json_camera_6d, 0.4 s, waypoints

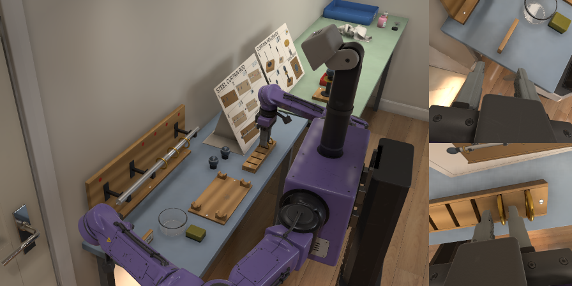R 205 -10 1861, -4 83 55, 46 -48 75, 24. L -250 251 1226, 4 33 94, 99 10 -8, 45. Base. Camera 1073, 4 -83 -55
{"right": {"position": [0.205, -0.010, 1.861], "rotation": [-0.889, -0.282, 0.361, 0.456, -0.477, 0.751], "gripper": 0.024}, "left": {"position": [-0.250, 0.251, 1.226], "rotation": [0.120, -0.940, 0.318, 0.992, 0.100, -0.078], "gripper": 0.045}, "base": [0.000, 0.000, 0.000]}

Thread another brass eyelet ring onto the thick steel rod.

{"right": {"position": [0.205, -0.010, 1.862], "rotation": [-0.889, -0.284, 0.360, 0.457, -0.476, 0.751], "gripper": 0.000}, "left": {"position": [-0.250, 0.251, 1.226], "rotation": [0.120, -0.941, 0.318, 0.992, 0.100, -0.078], "gripper": 0.045}, "base": [0.000, 0.000, 0.000]}
